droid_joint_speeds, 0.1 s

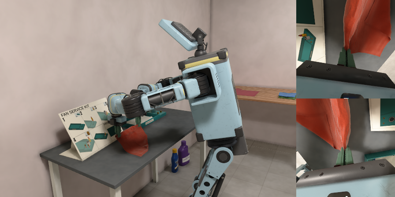R joints 83 8 -84 84 69 -91 -2, 452 15 88, 0 -1 -100, 97 -25 1, 2. L joints 88 37 -88 88 78 -83 -52, 508 207 87, -1 1 -100, -97 24 1, 2. Torso joints 492. Base. Camera -130 1405 635, 33 -91 -24, -94 -33 -4

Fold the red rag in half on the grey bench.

[0.37, 0.20, 0.15, 0.23, 0.45, -0.25, 0.10, 1.00, 0.34, -0.16, 0.10, 0.08, 0.20, -0.39, 0.12, 1.00, 0.006, 0.000, 0.000, 0.00]
